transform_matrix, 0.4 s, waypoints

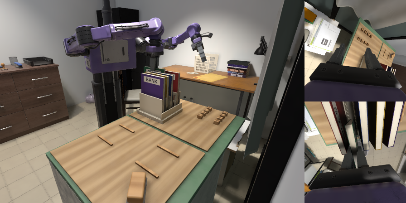R 476 80 245, -3 -1 -100, 24 -97 0, 16. L 532 428 282, 60 -11 -79, 42 -79 44, 60. Base. Camera 1206 -449 433, -75 53 -40, 58 82 0
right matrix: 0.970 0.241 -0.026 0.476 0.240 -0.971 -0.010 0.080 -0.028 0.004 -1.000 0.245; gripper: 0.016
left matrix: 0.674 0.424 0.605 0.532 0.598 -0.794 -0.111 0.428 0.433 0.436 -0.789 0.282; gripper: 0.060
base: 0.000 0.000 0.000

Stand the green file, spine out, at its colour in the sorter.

right matrix: 0.967 0.241 -0.080 0.543 0.240 -0.971 -0.024 0.097 -0.083 0.004 -0.997 0.245; gripper: 0.000
left matrix: 0.674 0.423 0.605 0.531 0.598 -0.794 -0.111 0.428 0.433 0.437 -0.788 0.283
